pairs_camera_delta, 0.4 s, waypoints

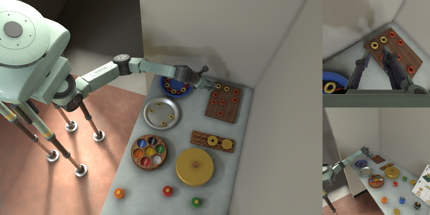R 266 -124 1614, 67 14 73, 49 66 -57, 33. Base. Camera 1473, 1 -44 -90

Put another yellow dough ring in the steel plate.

position x=+40 y=-16 z=+24 rotation rx=+0.3 ry=-3.3 rz=-8.2
